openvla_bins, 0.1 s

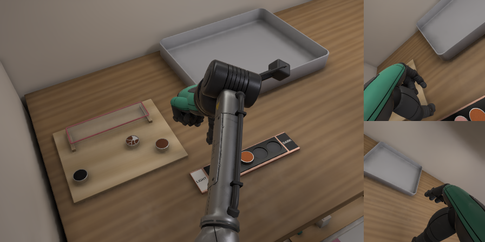R 394 -203 507, 4 70 71, -29 -68 68, 96, tips 15 -12 123, 21 106 124, 4 106 125, -13 107 122, -28 104 102. L 42 16 670, 5 70 71, 44 62 -64, 22, tips 15 -21 125, 15 -72 125, 6 -43 74, -10 -40 66, -21 -39 60. Base. Camera 1360, -4 -70 -71

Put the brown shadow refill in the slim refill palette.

128 128 128 128 128 128 255 128 128 128 128 128 128 128 128 128 128 128 128 128 128 128 113 128 131 128 128 128 58 128 128 128 128 128 128 128 128 128 128 128 128 128 128 128 128 128 128
